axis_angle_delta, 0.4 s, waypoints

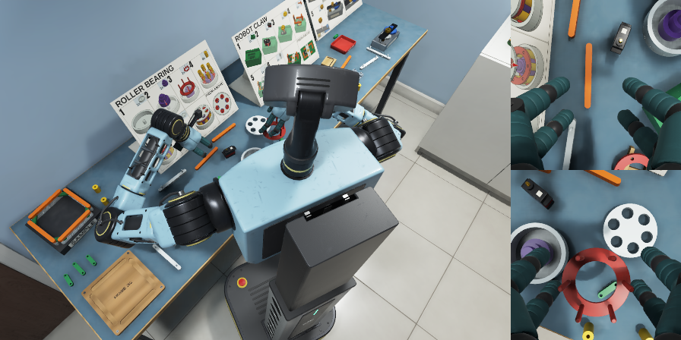R 439 -149 122, 30 32 -90, 74 -68 1, 84, tips 19 -50 131, 19 50 131, -19 44 131, -19 -44 131. L 442 119 130, 20 -35 -91, -87 -49 0, 48, tips 19 32 131, 19 -32 131, -19 -31 131, -19 31 131. Base. Camera -254 242 1030, 49 -23 -84, -43 -90 0

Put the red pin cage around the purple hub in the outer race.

right position: -4.2 7.9 -1.0; rotation: 0.03 0.02 1.00 20.5; gripper: 8.3; thumb: 0.0 0.0 0.0; index: 0.0 0.1 0.0; middle: 0.0 -1.1 0.0; ring: 0.0 1.1 0.0
left position: 0.0 0.0 0.0; gripper: 4.8; thumb: 0.0 0.0 0.0; index: 0.0 0.0 0.0; middle: 0.0 0.0 0.1; ring: 0.0 0.0 0.0
base: 0.0 0.0 0.0
